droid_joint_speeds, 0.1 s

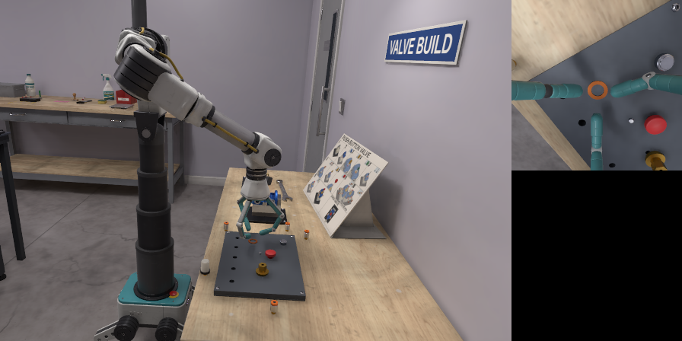R joints 73 74 -105 93 -98 58 -99, 419 -424 900, 1 0 -100, 52 -86 0, 37, tips 0 -25 168, 21 13 167, -22 13 167. Torso joints 542. Base. Camera 399 -1377 1431, 2 95 -31, 100 0 6

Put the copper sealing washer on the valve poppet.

[-0.08, -0.09, -0.02, -0.09, -0.04, -0.06, 0.02, 0.78, 0.000, 0.000, 0.000, 0.000, 0.000, 0.000, 0.000, 0.000, 0.000, 0.000, 0.000, 0.000, 0.00]
